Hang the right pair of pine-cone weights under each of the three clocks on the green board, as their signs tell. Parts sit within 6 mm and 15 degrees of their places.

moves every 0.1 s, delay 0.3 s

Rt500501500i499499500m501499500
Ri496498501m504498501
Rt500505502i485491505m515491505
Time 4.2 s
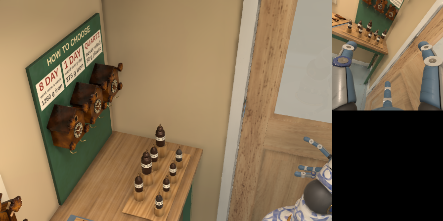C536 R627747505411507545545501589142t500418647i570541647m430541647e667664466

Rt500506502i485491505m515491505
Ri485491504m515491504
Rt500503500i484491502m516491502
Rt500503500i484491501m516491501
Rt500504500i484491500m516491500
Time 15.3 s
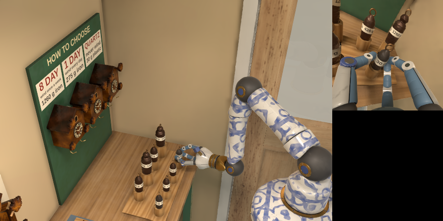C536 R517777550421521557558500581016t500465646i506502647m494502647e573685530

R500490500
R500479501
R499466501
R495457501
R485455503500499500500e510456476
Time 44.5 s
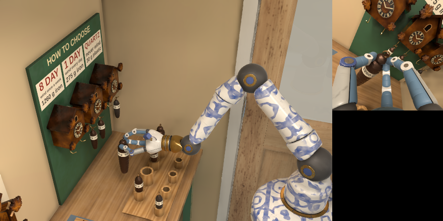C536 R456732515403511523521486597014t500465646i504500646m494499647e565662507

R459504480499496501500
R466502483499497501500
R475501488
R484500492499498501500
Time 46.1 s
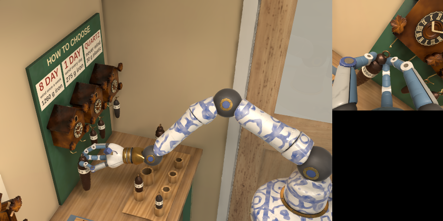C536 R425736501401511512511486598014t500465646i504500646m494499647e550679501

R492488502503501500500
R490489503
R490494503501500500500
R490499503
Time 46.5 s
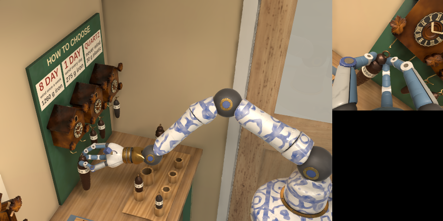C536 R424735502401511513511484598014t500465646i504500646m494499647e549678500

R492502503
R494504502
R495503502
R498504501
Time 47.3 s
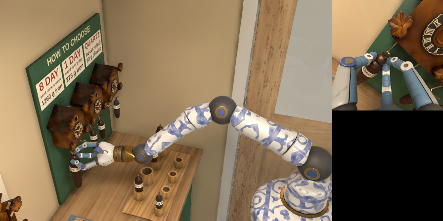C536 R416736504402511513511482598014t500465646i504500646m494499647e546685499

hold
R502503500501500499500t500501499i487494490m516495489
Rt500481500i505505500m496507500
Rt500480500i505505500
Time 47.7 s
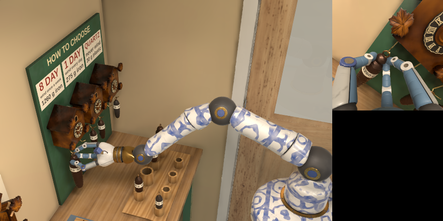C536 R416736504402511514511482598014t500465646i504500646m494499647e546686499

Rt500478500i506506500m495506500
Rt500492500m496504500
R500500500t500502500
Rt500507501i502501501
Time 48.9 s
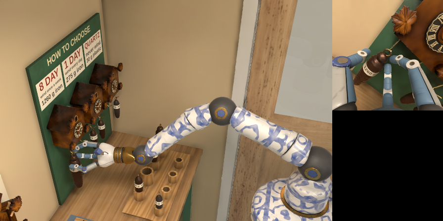C536 R417737504402512514511481598036t500449647i512507647m489507646e546686499

R499501500
hold
hold
hold
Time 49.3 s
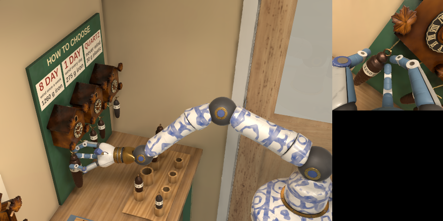C536 R417737504402512514511481598036t500449647i512507647m489507646e546686499

hold
R510498499
R521498499
R532498498
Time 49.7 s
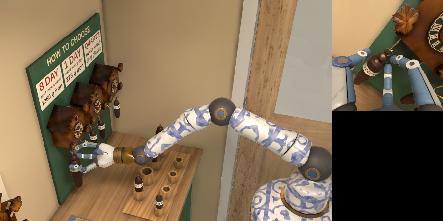C536 R416738504402512514511481598036t500449647i512507647m489507646e545686499

R540499497499501500500e516472505
R547501494497503500500
R551502491496505499500
R551503489496506499500
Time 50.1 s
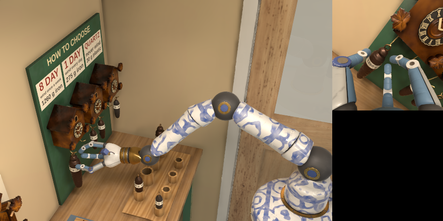C536 R427737503402511514511481598036t500449647i512507647m489507646e551677501

R551502489496505499500
R551502489496505499500
R551501489497505499500
R551501488497505499500
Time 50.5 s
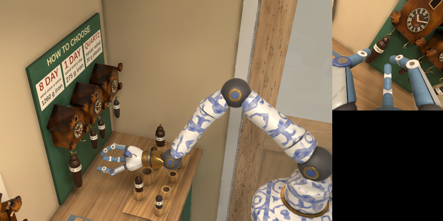C536 R448738499403513520518487598036t500449647i512507647m489507646e558665501

R552503487497505499500
R550509488497505499500
R547517488497505499500
R542526488497505499500
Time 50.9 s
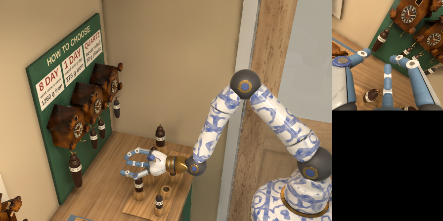C536 R470739494405516525524492597036t500449647i512507647m489507646e564658499

R538534488497504500500
R532541488497504500500
R527544489498504500500
R522545491498504500500
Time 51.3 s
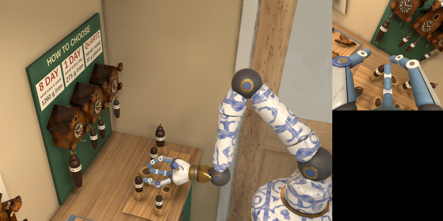C536 R490748489407518531530496595036t500449647i512507647m489507646e559664500

R518543492498503500500
R513534494499502499500
R509523496499502499500
R504511498
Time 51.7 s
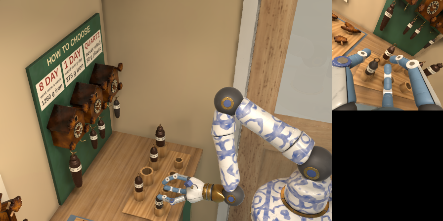C536 R500766485408519535535500594036t500449647i512507647m489507646e547686501

R501504499
hold
hold
R493501503500499500500t500503500i497498500m502499501
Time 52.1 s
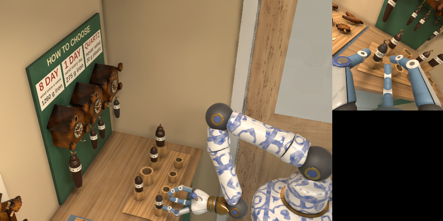C536 R503775484409520536537501593036t500449647i512507647m489507646e544693500

R486502506500498500500t500505500i495497500m503498501
R483503507499498500500t500505500m504497500
R484503506499498500500t500505500i495497500m505497500
R488503504t500505500i495497500m505497500
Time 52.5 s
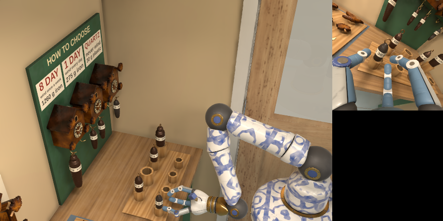C536 R501775485409520536537500593034t500451647i511506647m489507647e544693501

R492502501500499500500t500505500m504497500
R496500500500499500500t500505500m504498499
Rt500505500
R500500500t500505500
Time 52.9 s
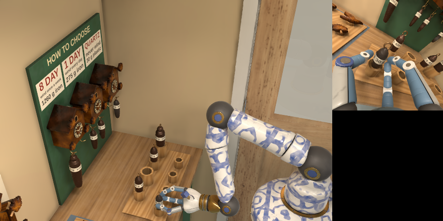C536 R495776487408520534535501594023t500457647i507503648m493504648e545692501

Rt500505500
Rt500506500
Rt500502499i494498497m506497497
Rt500505498i489495494m510495494
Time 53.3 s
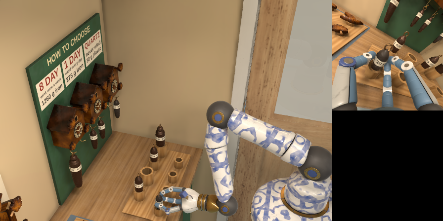C536 R495777487408520533534501594018t500463647i507502648m493503648e545692501

Rt500507498i486493492m513493492
Rt500508498
hold
R500498500i487494492
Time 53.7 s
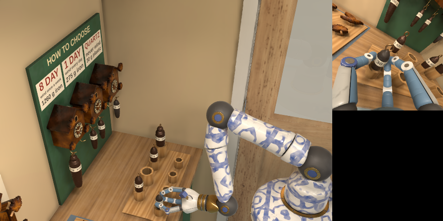C536 R495777487408520533534501594016t500465646i506502648m494503648e545692501

R500490500
R500480500
R500470502
R499463505
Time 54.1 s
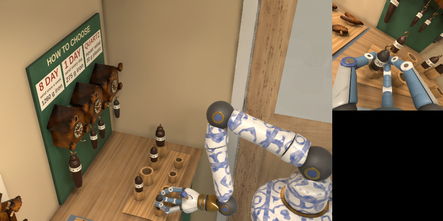C536 R495775487408521533534501594015t500465646i505502648m494502648e546690501

R496466514500501500500
R491473524
R486478535500502500500
R483480542499503500500
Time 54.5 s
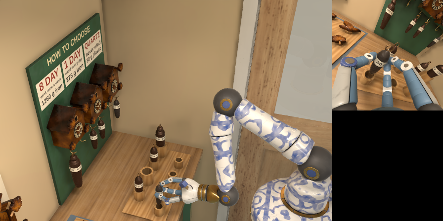C536 R494761489408521533534501594015t500465646i505502648m494502648e552675502

R481481546499503500500
R480482547500503499500
R479483546
R479485545500502500500
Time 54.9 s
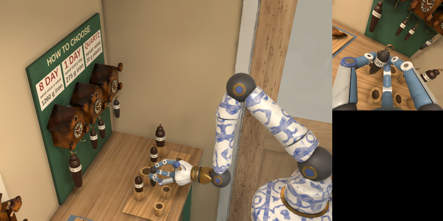C536 R487753506409521537538501593015t500465646i505502648m494502648e563664506

R478487546500503500500
R476489546500503500500
R475491545500503500500
R474493544500502499500
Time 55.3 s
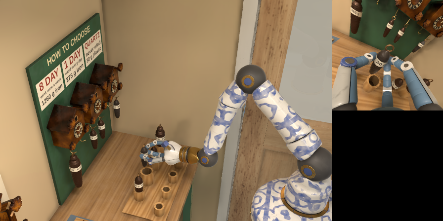C536 R478746526411522540541501591015t500465646i505502648m494502648e569661509

R473494545500502499500
R474495544500503500500
R474495544500503500500
R473494544500503500500
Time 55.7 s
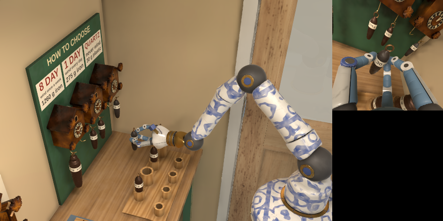C536 R467743546413522543544500590015t500465646i505502648m494502648e569664513

R475494542500503499500
R477494538500503499500
R482495529500503500500
R488498519
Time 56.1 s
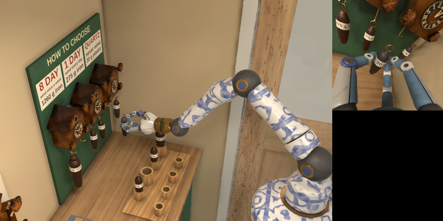C536 R456740565415523547548500587015t500465646i505502648m494502648e566672517

R494499509
hold
hold
hold
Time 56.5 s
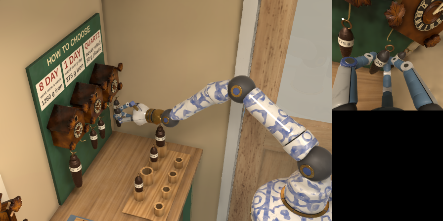C536 R450739574416523549551500586015t500465646i505502648m494502648e564677519

R493499502501499500500
R487497504502499499500
R486500504
R488502503
R490505503
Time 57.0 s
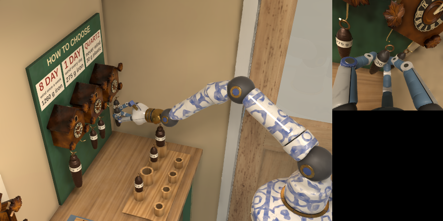C536 R449738575416523549550499587015t500465646i505502648m494502648e562679518

R491506502
R493507501
R495506501
hold
